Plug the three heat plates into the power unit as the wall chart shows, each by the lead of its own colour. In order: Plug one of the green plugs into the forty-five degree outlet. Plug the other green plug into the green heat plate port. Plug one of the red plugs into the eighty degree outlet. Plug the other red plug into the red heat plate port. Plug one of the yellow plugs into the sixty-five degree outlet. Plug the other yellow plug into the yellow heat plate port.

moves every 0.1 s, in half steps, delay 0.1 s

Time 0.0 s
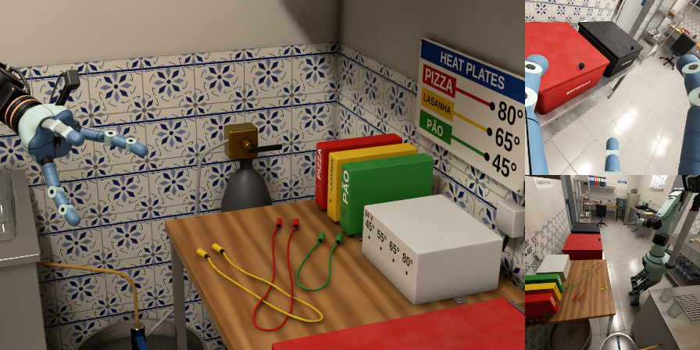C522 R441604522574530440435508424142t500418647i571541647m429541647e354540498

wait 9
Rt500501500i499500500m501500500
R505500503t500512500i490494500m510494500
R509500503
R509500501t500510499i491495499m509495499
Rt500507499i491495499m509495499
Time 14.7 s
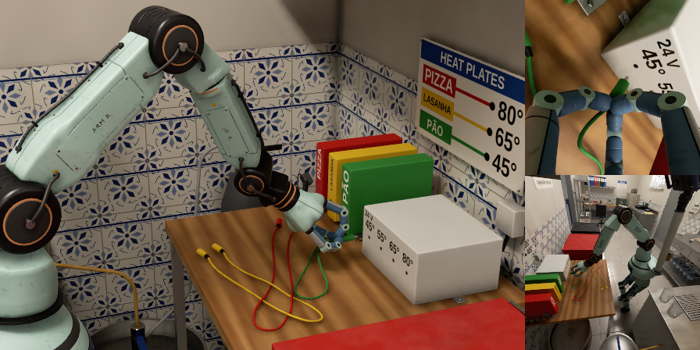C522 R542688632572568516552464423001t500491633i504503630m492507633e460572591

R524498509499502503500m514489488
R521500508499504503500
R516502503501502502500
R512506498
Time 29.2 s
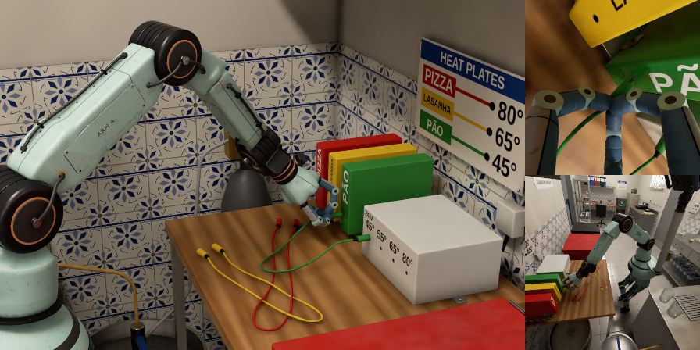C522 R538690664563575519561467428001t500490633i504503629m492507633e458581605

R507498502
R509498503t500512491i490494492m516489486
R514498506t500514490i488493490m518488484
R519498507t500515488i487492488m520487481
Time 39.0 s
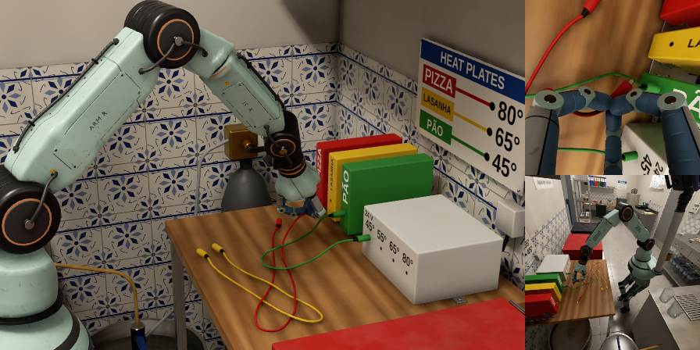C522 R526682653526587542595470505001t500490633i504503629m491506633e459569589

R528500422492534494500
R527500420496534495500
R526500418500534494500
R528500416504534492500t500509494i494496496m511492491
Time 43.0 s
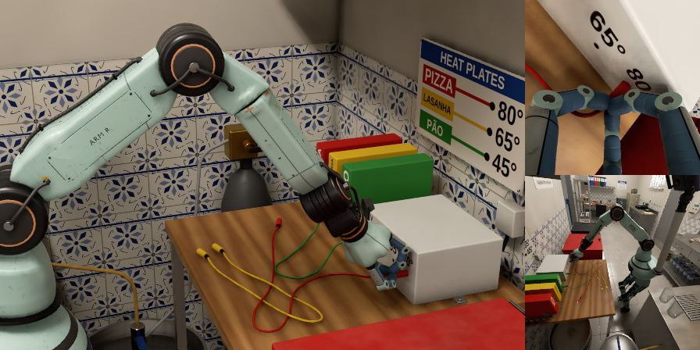C522 R564689596556578528563482424000t500489633i503501629m491505634e473575567

R506504500
hold
hold
R503504501
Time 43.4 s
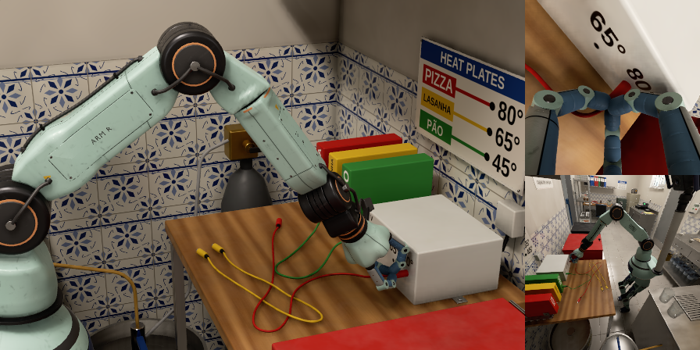C522 R564689596557577528562481424000t500489633i503502629m491505634e473574567

R499504498
R499504498
R499502498
hold
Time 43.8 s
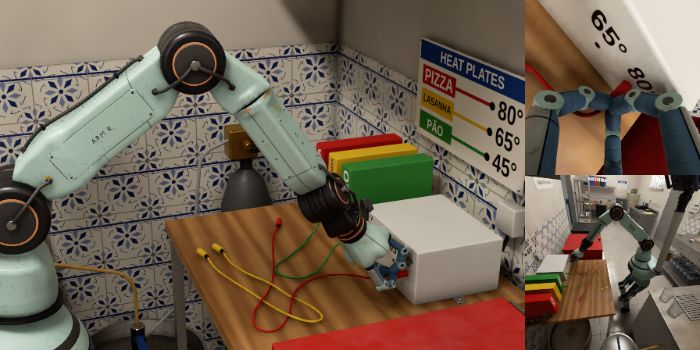C522 R564689596557577528562481424000t500490634i503502630m491506634e473574567

hold
R502502499t500515488i488493488m519488482
R504502501t500506494i497498496m510494490
R502500499t500496497i508504501m498500496
R497498499t500493499i511506503m494502498
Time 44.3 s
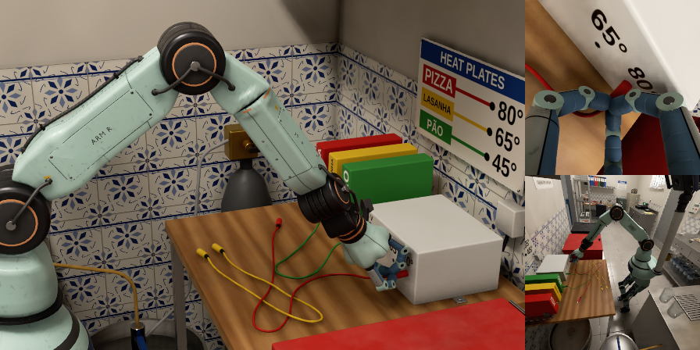C522 R564689595557577528562481424001t500490633i504502629m491506634e473574567

R491492497t500493500i510506504m494503500
R482484495t500495501i508505503
R472478492500498500500t500499501i503502501m498501501
R463478495500496500500
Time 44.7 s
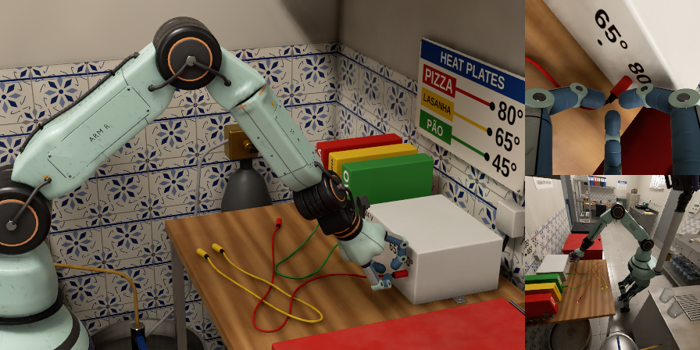C522 R561687595557577528562481424018t500482632i515508633m486508632e471572566

R449478516498486501500
R439480540496476499500
R442488562496470499500
R452498578497468499500
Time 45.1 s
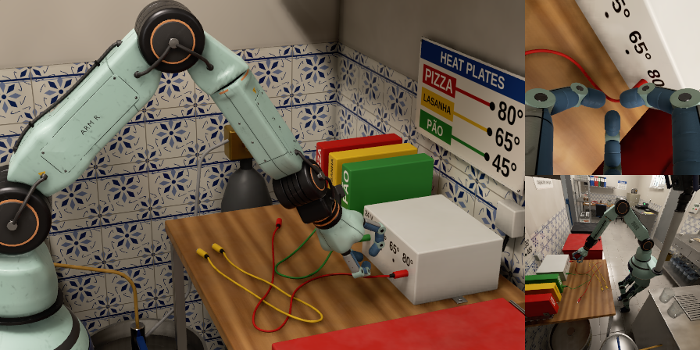C522 R550682600554577533571479433018t500483633i515509633m485508633e465565566

R456502585497468499500
R458502585497468497500
R458500585497466497500
R458500585497466499500
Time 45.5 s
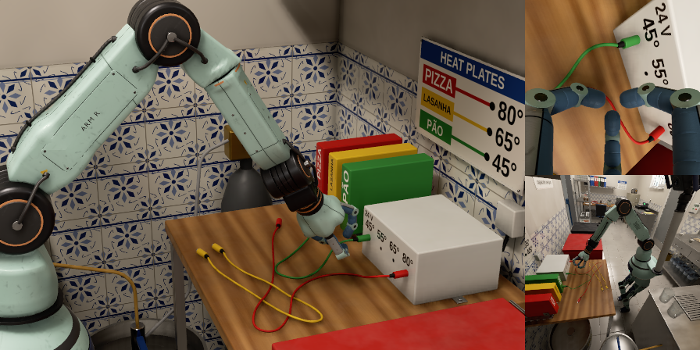C522 R539682619546577544585476453018t500483633i515509633m485508633e462564572

R457502583497468499500
R455502584497468497500
R457500583499468496500
R458502585499466498500
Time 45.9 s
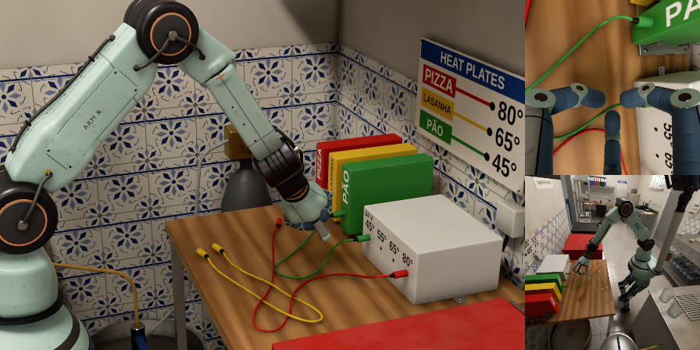C522 R529682637536578552593473476018t500483633i515509633m485508633e460565578

R456504585499466498500
R455506584499468496500
R456516579499468496500
R455526577499466496500
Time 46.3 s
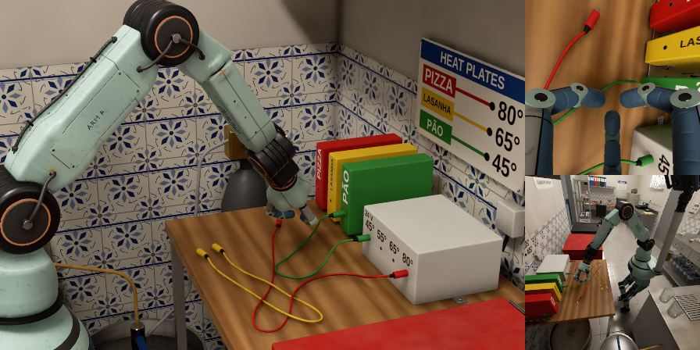C522 R519683656524578558596471500018t500483633i515509633m485508633e459567585

R462532565499470496500
R466534553499476498500
R475530540502484499500
R482522529502492499500
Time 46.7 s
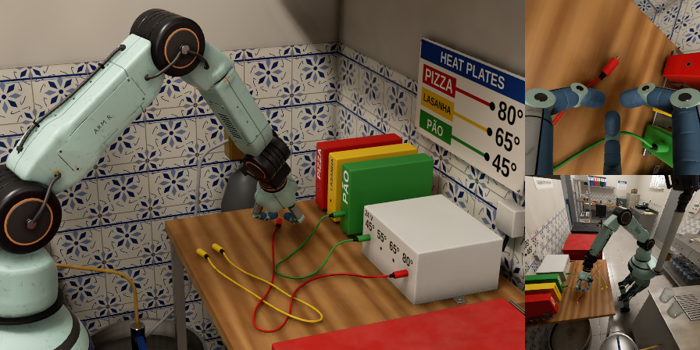C522 R511690670513578561593469520018t500483633i515509633m485508633e460574593

R490510514
R497504503
hold
hold
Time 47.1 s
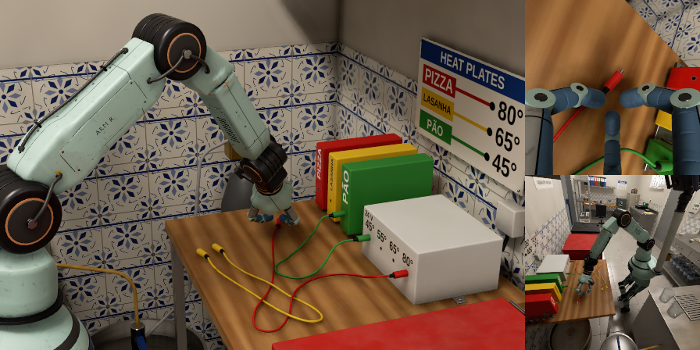C522 R509693672512578562592469522018t500483633i515509633m485508633e461576596

R502504506500496500500
R504510513499492498500
R506518519499488498500
R505524522500484500500
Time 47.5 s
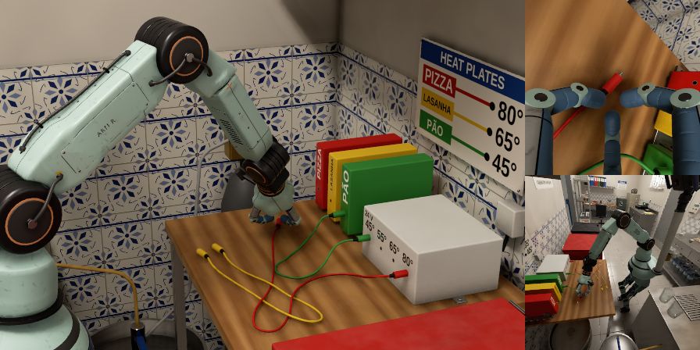C522 R509694674510578562591468526018t500483633i515509633m485508633e462578597

R504522518501488502500
R502520512500494500500
R502518506
R501516502
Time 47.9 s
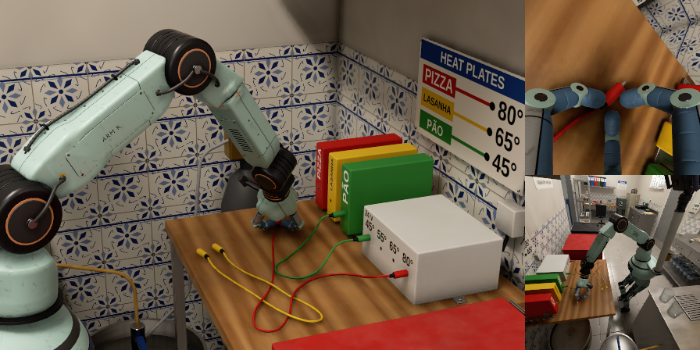C522 R510699678505578563589468532018t500483633i515509633m485508633e465584600

R500510500
R500508500
hold
Rt500499500
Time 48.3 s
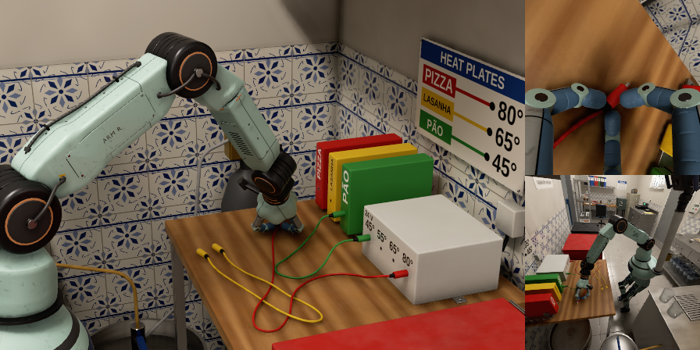C522 R510701678505578563589468532018t500484632i515509633m486509633e465586600

Rt500505500i496497500m504497500
hold
Ri495497500m504497500
Rt500504501i495498500m504497500
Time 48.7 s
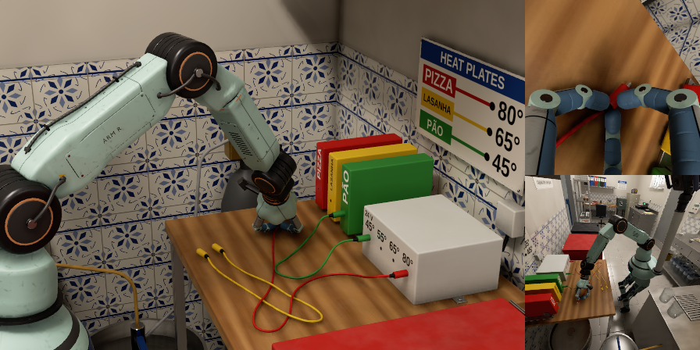C522 R510701678505578563589469532010t500488632i512507633m489507633e465586600

Rt500501499i497499498m503498498
Rt500503498i495497496m505497496
Rt500502497
Ri497498498m503497497
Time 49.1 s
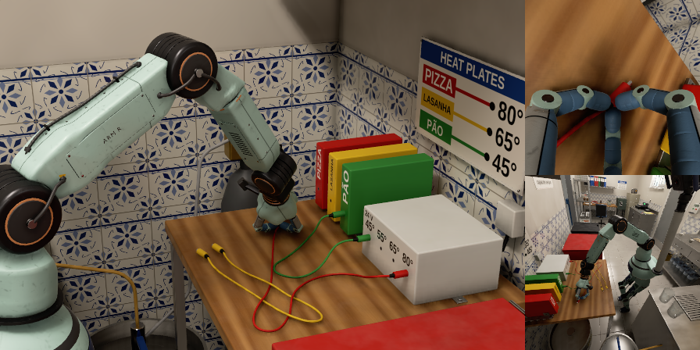C522 R510701678505578563589468532007t500489632i510506631m490506633e465586600

R501502502t500502498i498499500m504497497
R501500502t500503497m504497496
R500496500t500504497i498499500m505496495
R500492500m506496495
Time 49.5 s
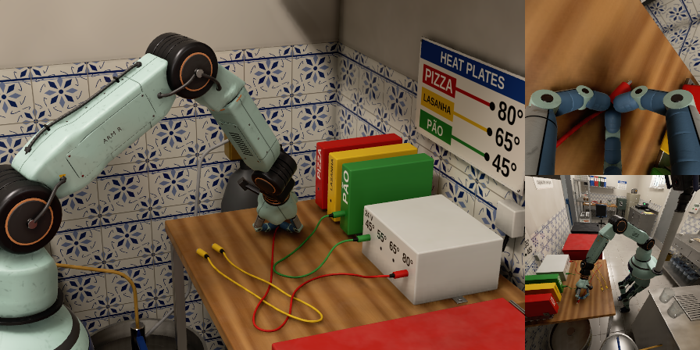C522 R510701678505578563589468532006t500489632i509505630m490506632e465586600

R500486500t500505497i497498499m506495495
R500480500i494497496m508495494
R500468500t500506497i493496496
R500458500t500507496i494497497m509494493
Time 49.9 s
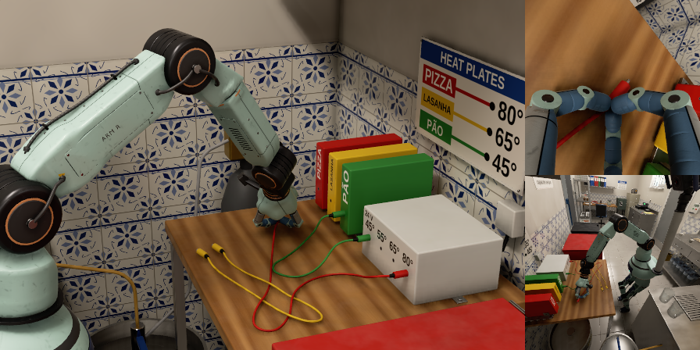C522 R510697678505578563589468532003t500490632i506503628m491506632e464584600

R498464501
R498482501
Rt500507496i495497497m510493493
hold
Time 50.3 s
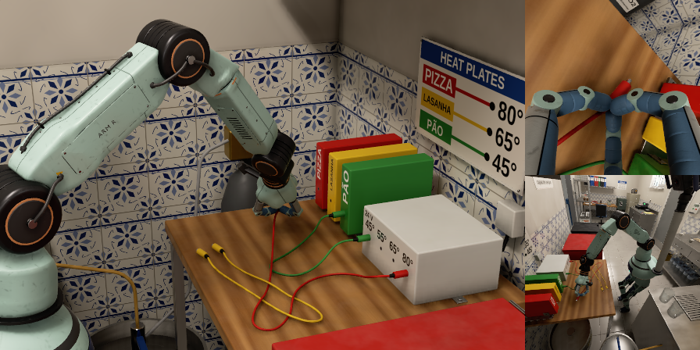C522 R510691678505578563589468532002t500490632i505503629m491506632e462579598

hold
R501494504507504502500
R501488508514510504500
R501484510518516503500
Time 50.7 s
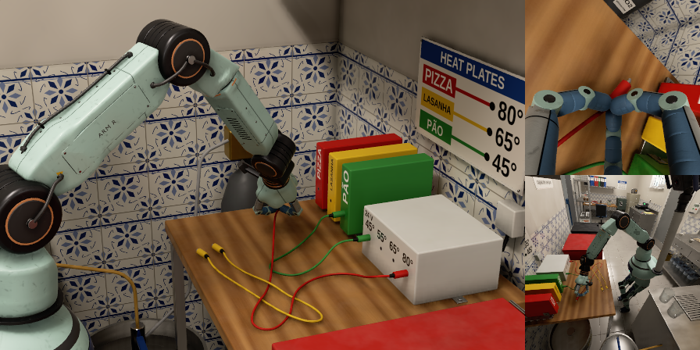C522 R510690679506576565590468529002t500490632i505503629m491506633e462579598

R501480510522522503500
R500480513523526501500
R500480515522528497500
R501480516519530494500
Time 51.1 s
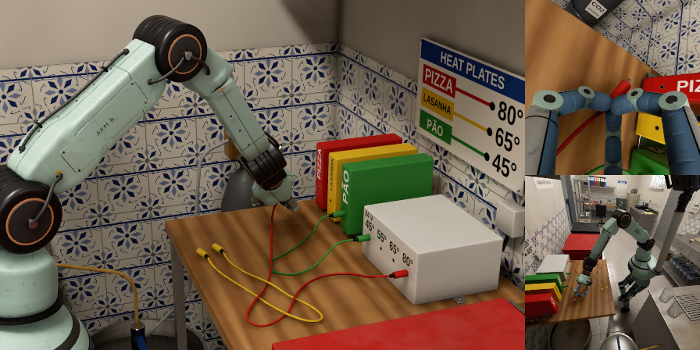C522 R510686682517564575594466508002t500490632i505503629m491506633e461577597

R504482518514534491500
R502484520511534488500
R501488523506534487500t500508494i494496496m511492491
R502492525503536489500t500509494i492495495m512491490
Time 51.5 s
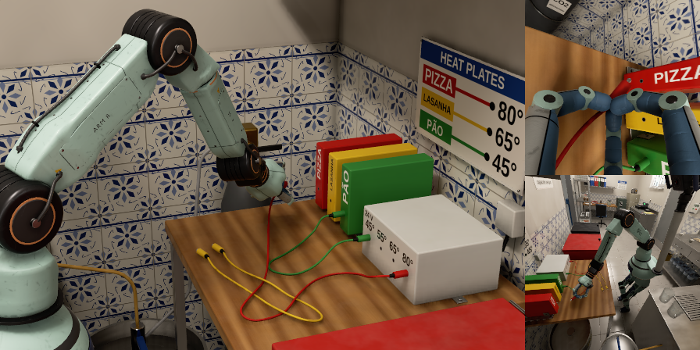C522 R511682686539555574590460482002t500490632i505503629m491506633e456575600

R502498527496538489500t500511493i491495494m514491489
R502502527493538490500t500511492i490494492m514490487
R502504527492536494500t500512492m515490487
R502506525491536499500
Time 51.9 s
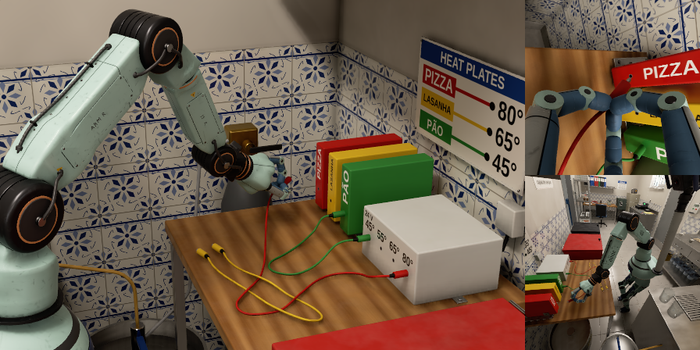C522 R512681691561553558579453461001t500490633i504503629m491506633e449577609

R502510525490536503500t500511493i491495494m514491489
R505512522492536507500t500512492i490494493m515490487
R508512518494534513500t500512491i490494492
R511514515495532518500t500511492i491494493m514490488
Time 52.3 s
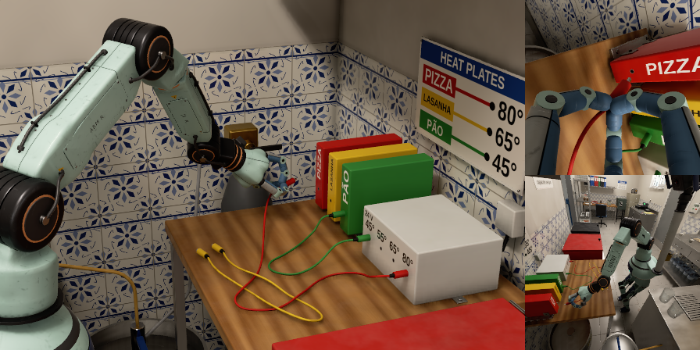C522 R514684695572559537568452444001t500491633i504503630m492507634e444582617

R515512514498530521500t500509493i493495495m512491490
R518510511500526521500
R519510508504520518500
R521510508504514513500
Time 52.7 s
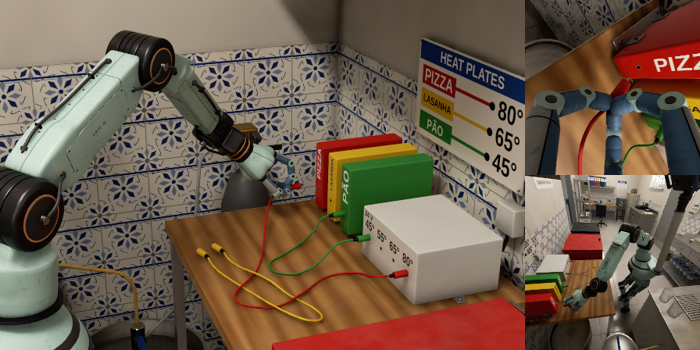C522 R517686698568570521561461431001t500491633i504503630m492507634e444589621

R521508508505510509500
R514506504
hold
hold
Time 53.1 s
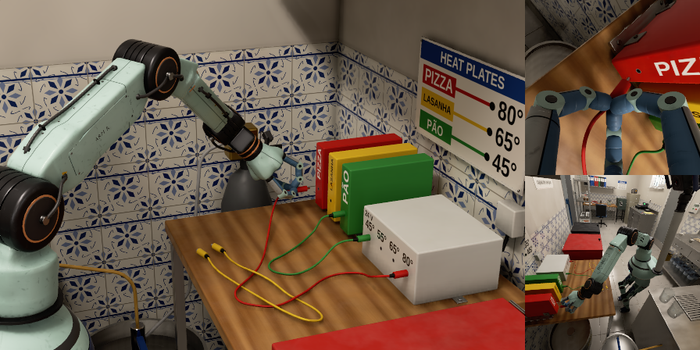C522 R520688699566573519559466427001t500491633i504503630m492507634e447593623

hold
R509498503501506502500t500511492i491494493m514490488
R517498507499510503500t500512491i490494492m515489487
R517498507499510503500
R514498506501510502500
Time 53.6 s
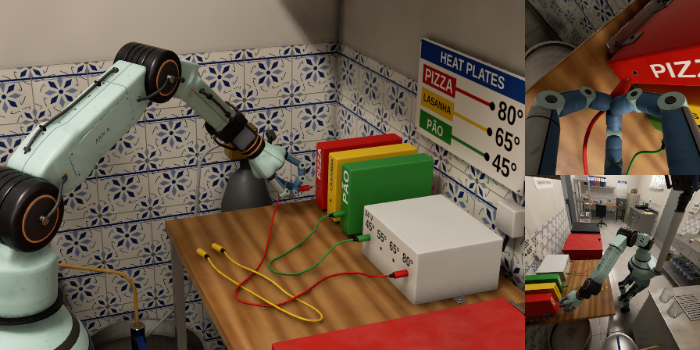C522 R522688699566574516557466425001t500491633i504503630m492507634e447596623

R513502502
R512506498
R510508497
R508508498
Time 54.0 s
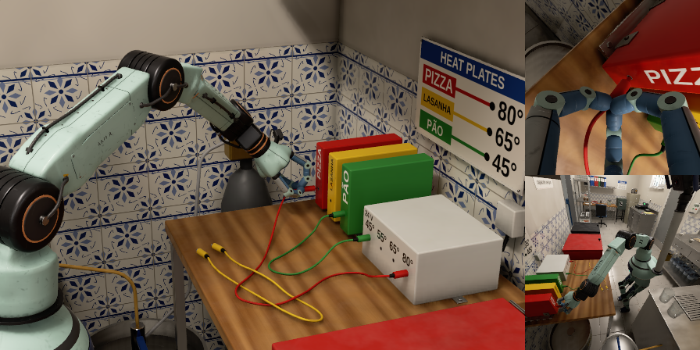C522 R525688700566574514553467422001t500491634i504503630m492507634e448599624

R508506498
R508504499t500513490i488493490m517488484
R511502503t500515489i487492488m518487482
R514498504t500516488i485491487m520486480
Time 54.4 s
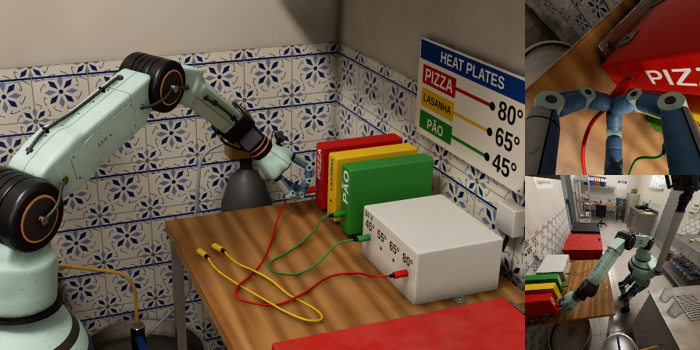C522 R526689700566574514554467422001t500491633i504503630m492507634e449600624

R518498505
R523498505
R527500506
R531500505
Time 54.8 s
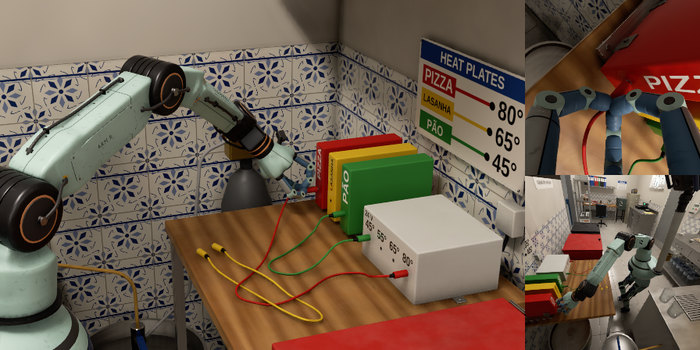C522 R527689701565574514554467422000t500491633i503503629m491507634e449602625

R527500504
R524500503
R517500501
R508502498
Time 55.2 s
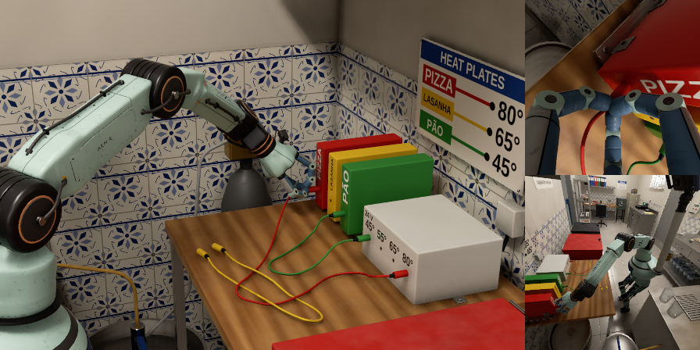C522 R528689701565574514554467423001t500491633i503503629m490506634e450603625

R508502498
hold
hold
R505502496
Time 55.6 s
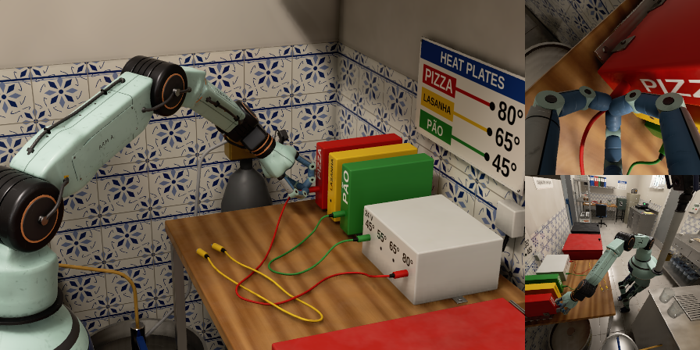C522 R528689701566574514554467422000t500491633i503503630m490507635e450602625

R501502496
R499502496
R499500498
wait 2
R502500499t500514489i488492488m519487481
R504500499t500506494i497497495m510492489
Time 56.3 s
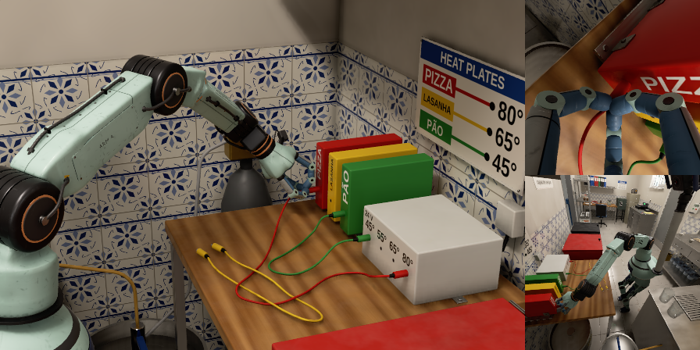C522 R528689701566574514554467422000t500491633i503503630m491507635e449601625

R502500499t500496498i508503501m498499496
R497496499t500492499i512506503m494501498
R489490497t500492500m493502499
R481484493498500501500
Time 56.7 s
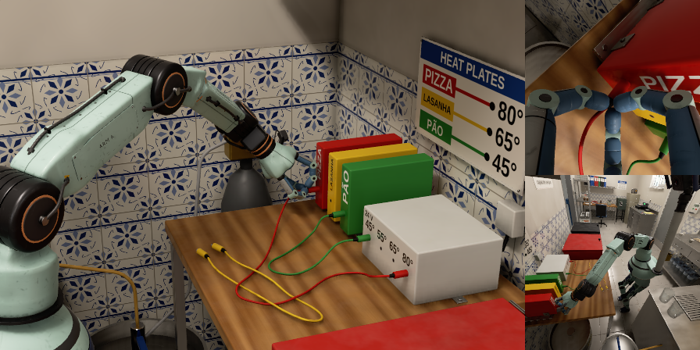C522 R527689700566574514553467422011t500486632i511506631m488507632e449601625

R474482490496496501500t500499501m498501501
R469480489494490502500
R468482485492482501500
R469486483490474501500
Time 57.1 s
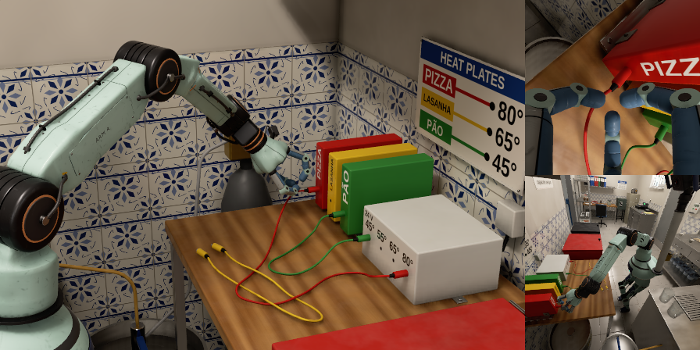C522 R522684698565575515558465426019t500483633i515509633m485509633e447594623

R472488479490468501500
R476492476489466499500
R477494474491466499500
R479496473492466501500
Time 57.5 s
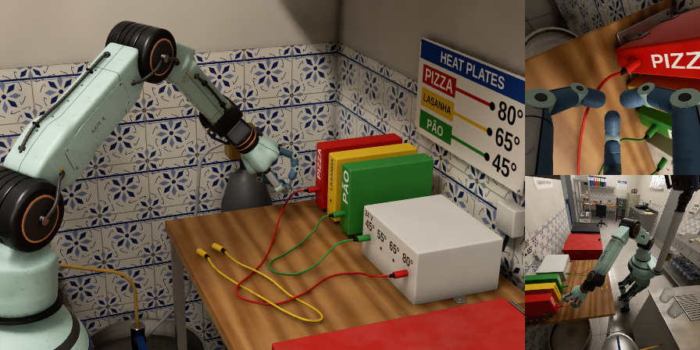C522 R515682693560576524573459445019t500483633i515509633m485509633e446584617

R480498471490466501500
R481500468492466501500
R481500466492466501500
R480502464492466502500
